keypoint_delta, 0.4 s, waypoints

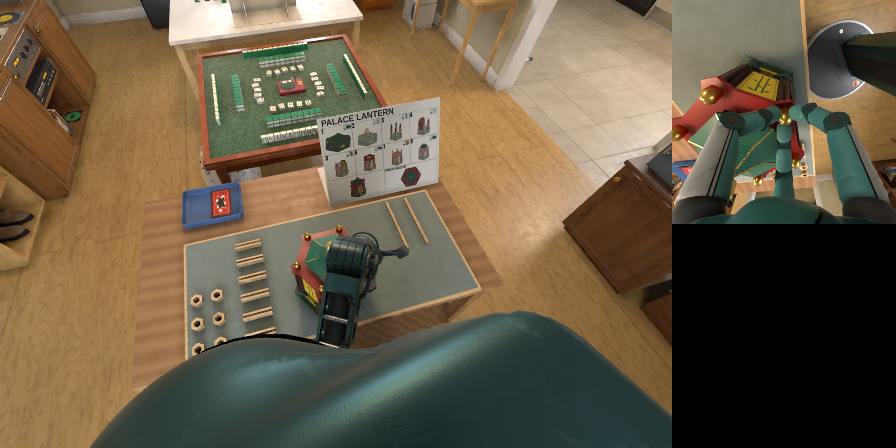R 50 697 296, 0 100 0, -42 0 -91, 12, tips 0 -13 152, 14 8 152, -12 7 151. Base. Head -37 57. Camera 893, 0 84 54, 100 0 0

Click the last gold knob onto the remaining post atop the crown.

R499499500502500502499500494t500498501i501500500m498501500 B500500500
